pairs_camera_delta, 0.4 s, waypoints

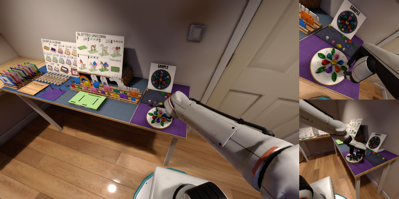R 127 103 681, -1 70 72, 33 -68 66, 14, tips 21 41 176, 22 91 178, 9 62 106, -14 57 94, -31 56 84. Camera 611, 0 -70 -71

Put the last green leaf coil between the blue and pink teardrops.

position x=+55 y=-104 z=+82 rotation rx=-0.1 ry=-10.2 rz=-10.5 grip=+11 thumb thumb_x=+0 thumb_y=-7 thumb_z=+0 index index_x=+0 index_y=+8 index_z=+0 middle middle_x=-1 middle_y=+0 middle_z=+0 ring ring_x=+0 ring_y=+0 ring_z=+0 little little_x=+1 little_y=+0 little_z=-1
